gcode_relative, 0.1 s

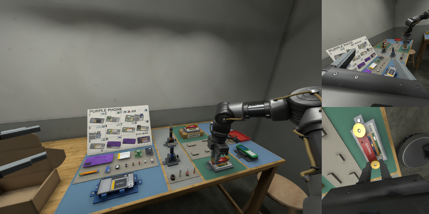R 460 -487 55, 0 0 -100, -96 29 0, 24. L 534 204 310, 46 -88 -7, -84 -41 -36, 110. Base. Camera 136 -36 511, 88 -36 -31, -38 -92 0

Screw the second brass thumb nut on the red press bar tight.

T1 G91 G1 X0.0 Y0.0 Z0.0 A0.0 B0.0 C-12.1 S18.2
